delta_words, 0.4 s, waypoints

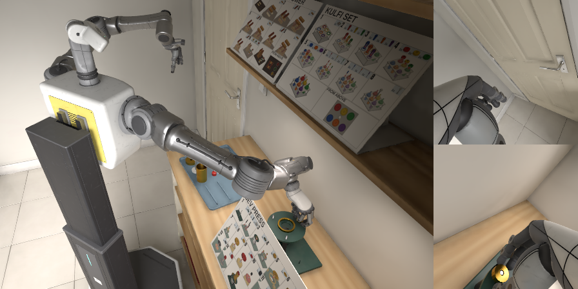R 348 963 804, 0 100 -1, 59 -1 -81, 27, tips 15 26 134, 26 68 135, 6 71 136, -11 47 60. L -206 595 1514, 0 100 0, -16 0 -99, 104, tips 9 10 133, 25 -112 135, 6 -113 135, -11 -113 131. Base. Camera 1083, 0 59 81, 100 -1 0

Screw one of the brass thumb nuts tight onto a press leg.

R down 1 away 3 tipaway 1 ccw 52 close 3t500503500i500498499m500501500r500499500 L right 1 B500500500
